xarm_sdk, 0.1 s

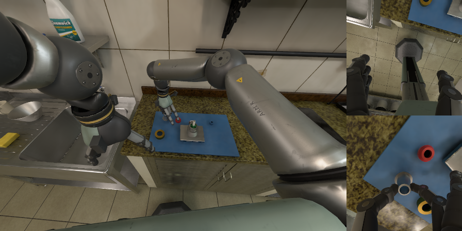R 633 -9 78, -2 -3 -100, -80 -60 4, 19, tips 0 -19 144, 23 90 139, 0 17 146, -23 91 138. L 293 116 302, 0 0 -100, 0 -100 0, 126, tips 0 76 145, 23 -74 147, 0 -74 147, -23 -74 147. Base. Camera 135 -6 609, 67 -7 -74, -10 -99 0
right.set_servo_cartesian([633.1, -9.2, 77.5, 177.9, -0.8, -53.0])
right.set_gripper_position(125)
right.move_thumb(0.0, -18.9, 144.3)
right.move_index(23.0, 89.7, 139.3)
right.move_middle(0.0, 17.3, 146.1)
right.move_ring(-23.0, 91.2, 138.3)
left.set_servo_cartesian([292.6, 116.2, 302.1, 180.0, 0.2, 0.1])
left.set_gripper_position(850)
left.move_thumb(0.0, 75.8, 144.9)
left.move_index(23.0, -74.1, 146.5)
left.move_middle(0.0, -74.1, 146.5)
left.move_ring(-23.0, -74.1, 146.5)
base.move(0.0, 0.0, 0.0)

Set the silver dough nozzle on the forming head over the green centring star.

right.set_servo_cartesian([617.4, -27.7, 114.0, 178.0, -0.7, -53.0])
right.set_gripper_position(26)
right.move_thumb(0.0, -3.9, 138.5)
right.move_index(23.0, 85.1, 142.0)
right.move_middle(0.0, -5.3, 136.5)
right.move_ring(-23.0, 85.7, 141.8)
left.set_servo_cartesian([292.4, 116.0, 302.1, 180.1, 0.2, 0.0])
